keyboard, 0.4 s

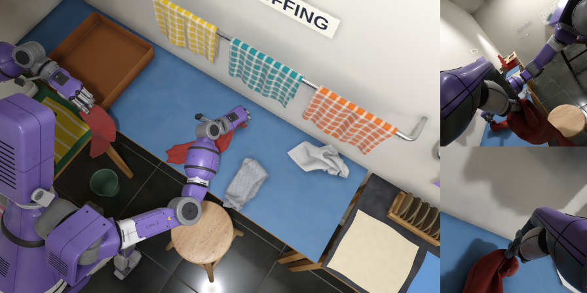R 100 1289 613, 33 91 24, 72 -41 56, 0, tips 10 53 121, 20 40 121, 4 56 128, -13 47 122. L -425 1035 524, 36 90 -25, -74 44 51, 0, tips 17 -45 124, 21 -57 127, 2 -50 125, -12 -46 122. Base. Camera 2126, 1 93 35, 100 -1 0

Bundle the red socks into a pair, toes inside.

L> f49 i1 j2
